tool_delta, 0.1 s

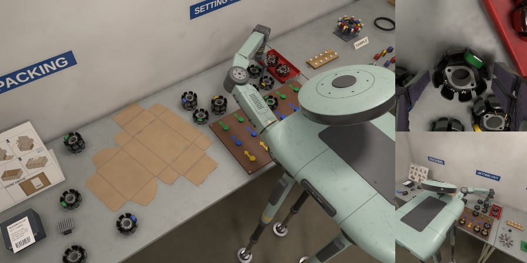R 314 1194 1266, 0 100 0, 100 0 -1, 94. Base. Camera 1225, 0 82 58, 100 0 0

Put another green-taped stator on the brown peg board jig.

R500500509500500500500 B500500500
